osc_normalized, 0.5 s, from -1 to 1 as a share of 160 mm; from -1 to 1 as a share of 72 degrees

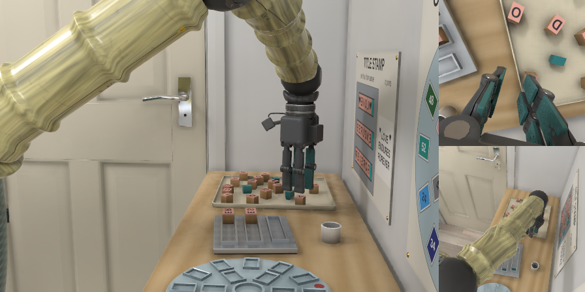R 785 -141 870, -1 -1 -100, 90 44 -2, 30. Camera 148 -1005 1150, 45 87 -18, 89 -46 -1

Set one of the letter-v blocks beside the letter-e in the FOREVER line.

[0.188, 0.043, -0.057, -0.005, -0.002, 0.112, 0.46]
